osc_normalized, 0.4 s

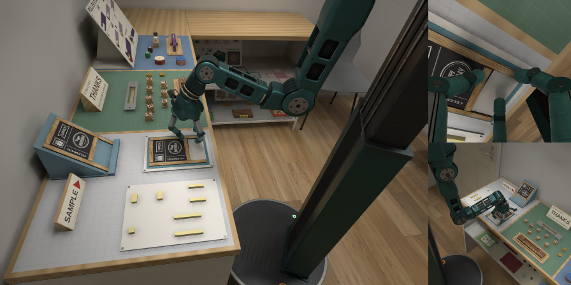R 410 90 886, -11 -6 -99, -87 -48 12, 47, tips 0 -32 152, 28 16 152, -27 16 152. Base. Camera 152 683 1456, 21 -70 -68, -94 -35 7

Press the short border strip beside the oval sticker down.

[0.003, 0.001, -0.039, 0.000, 0.000, 0.000, 0.36, 0.000, 0.000, 0.000, 0.000, 0.000, 0.000, 0.000, 0.000, 0.000, 0.000, 0.000, 0.000]
